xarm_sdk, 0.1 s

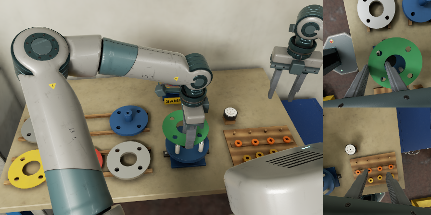R 538 -304 1062, 0 0 -100, -39 -92 0, 51. L 467 14 1003, 0 1 -100, 100 -8 0, 47. Camera -33 176 1688, 68 -11 -73, -17 -99 -1
right.set_servo_cartesian([537.9, -304.4, 1062.4, -179.9, 0.1, -22.9])
right.set_gripper_position(336)
left.set_servo_cartesian([467.4, 14.4, 1003.1, -179.9, -0.3, 85.4])
left.set_gripper_position(309)

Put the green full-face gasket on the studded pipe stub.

right.set_servo_cartesian([538.1, -304.2, 1062.3, -180.1, 0.0, -23.0])
left.set_servo_cartesian([460.8, 3.2, 997.3, -179.9, 0.1, 85.4])
left.set_gripper_position(245)
